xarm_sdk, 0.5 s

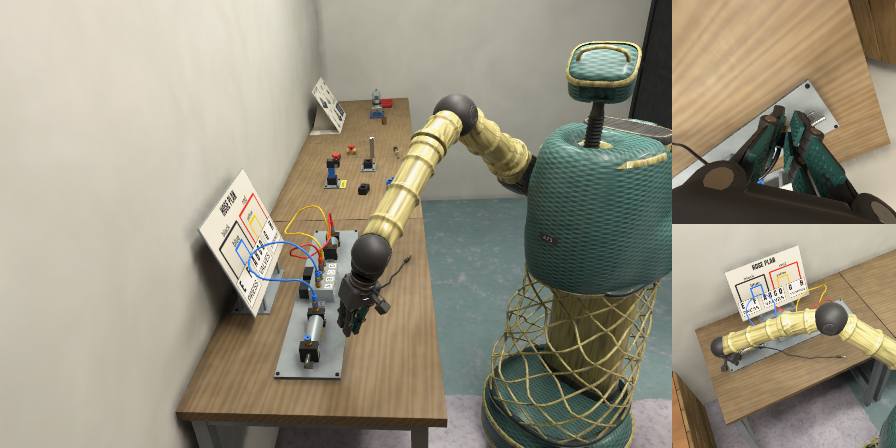R 925 -26 1016, 14 -29 -95, 99 -4 15, 11. Base. Camera 1415 792 1793, -45 -76 -46, -84 54 -8
arm.set_servo_cartesian([925.5, -26.0, 1015.5, 170.8, 16.2, 84.8])
arm.set_gripper_position(84)
base.move(0.0, 0.0, 0.0)

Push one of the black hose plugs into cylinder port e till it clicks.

arm.set_servo_cartesian([988.1, -72.7, 1019.3, 178.2, 41.5, 99.8])
arm.set_gripper_position(2)
